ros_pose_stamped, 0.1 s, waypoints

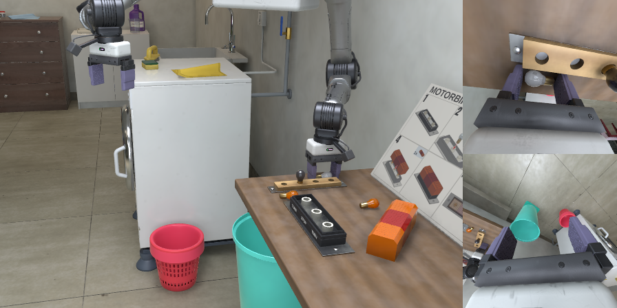R 536 -163 272, 0 0 -100, 0 -100 0, 94. L 233 316 13, 0 0 -100, 68 -73 0, 57. Base. Camera 1413 699 532, -81 -47 -35, -51 86 2
right_pose: {position: {x: 0.5360, y: -0.1626, z: 0.2723}, orientation: {x: 1.000, y: 0.000, z: 0.000, w: 0.000}}
right_gripper: {position: 0.0940}
left_pose: {position: {x: 0.2331, y: 0.3161, z: 0.0130}, orientation: {x: -0.931, y: -0.365, z: -0.001, w: 0.001}}
left_gripper: {position: 0.0570}
base: {forward: 0.0000, left: 0.0000, turn_left: 0.000}

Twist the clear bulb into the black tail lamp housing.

left_pose: {position: {x: 0.2332, y: 0.3161, z: 0.0126}, orientation: {x: -0.933, y: -0.361, z: -0.001, w: 0.000}}
left_gripper: {position: 0.0540}
base: {forward: -0.0002, left: -0.0002, turn_left: 0.000}
